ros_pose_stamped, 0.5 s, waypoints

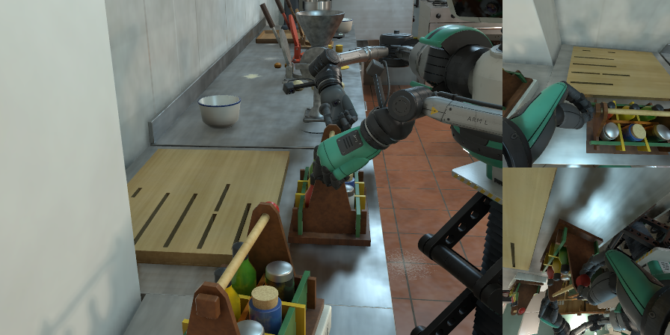R 367 -183 155, 43 90 -6, -37 11 -92, 19, tips 15 29 124, 24 62 125, 7 63 125, -10 43 56, -22 42 51. L 477 56 157, -20 -59 -78, -98 14 15, 0, tips 15 -42 124, 23 -50 125, 6 -50 125, -10 -41 61, -21 -40 55. Base. Camera 896 930 549, -27 -89 -36, -95 30 -3
right_pose: {position: {x: 0.3672, y: -0.1829, z: 0.1551}, orientation: {x: -0.666, y: 0.296, z: -0.021, w: 0.684}}
right_gripper: {position: 0.0191}
right_thumb: {thumb_x: 0.0150, thumb_y: 0.0287, thumb_z: 0.1237}
right_index: {index_x: 0.0240, index_y: 0.0623, index_z: 0.1253}
right_middle: {middle_x: 0.0065, middle_y: 0.0631, middle_z: 0.1246}
right_ring: {ring_x: -0.0102, ring_y: 0.0429, ring_z: 0.0560}
right_little: {little_x: -0.0219, little_y: 0.0416, little_z: 0.0510}
left_pose: {position: {x: 0.4772, y: 0.0556, z: 0.1570}, orientation: {x: 0.637, y: -0.698, z: 0.158, w: 0.288}}
left_gripper: {position: 0.0000}
left_thumb: {thumb_x: 0.0148, thumb_y: -0.0421, thumb_z: 0.1241}
left_index: {index_x: 0.0231, index_y: -0.0505, index_z: 0.1249}
left_middle: {middle_x: 0.0058, middle_y: -0.0502, middle_z: 0.1250}
left_ring: {ring_x: -0.0097, ring_y: -0.0410, ring_z: 0.0607}
left_little: {little_x: -0.0214, little_y: -0.0397, little_z: 0.0549}
base: {forward: 0.0000, left: 0.0000, turn_left: 0.000}

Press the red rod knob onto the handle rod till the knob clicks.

right_pose: {position: {x: 0.3658, y: -0.1845, z: 0.1553}, orientation: {x: -0.666, y: 0.295, z: -0.021, w: 0.685}}
right_gripper: {position: 0.0041}
right_thumb: {thumb_x: 0.0171, thumb_y: 0.0517, thumb_z: 0.1157}
right_index: {index_x: 0.0221, index_y: 0.0513, index_z: 0.1213}
right_middle: {middle_x: 0.0060, middle_y: 0.0521, middle_z: 0.1207}
right_ring: {ring_x: -0.0104, ring_y: 0.0431, ring_z: 0.0559}
right_little: {little_x: -0.0215, little_y: 0.0414, little_z: 0.0514}
left_pose: {position: {x: 0.4767, y: 0.0581, z: 0.1552}, orientation: {x: 0.631, y: -0.701, z: 0.157, w: 0.292}}
left_thumb: {thumb_x: 0.0154, thumb_y: -0.0466, thumb_z: 0.1228}
left_index: {index_x: 0.0229, index_y: -0.0489, index_z: 0.1246}
left_middle: {middle_x: 0.0064, middle_y: -0.0483, middle_z: 0.1241}
left_ring: {ring_x: -0.0098, ring_y: -0.0412, ring_z: 0.0603}
left_little: {little_x: -0.0210, little_y: -0.0397, little_z: 0.0548}
base: {forward: 0.0000, left: -0.0001, turn_left: 0.000}
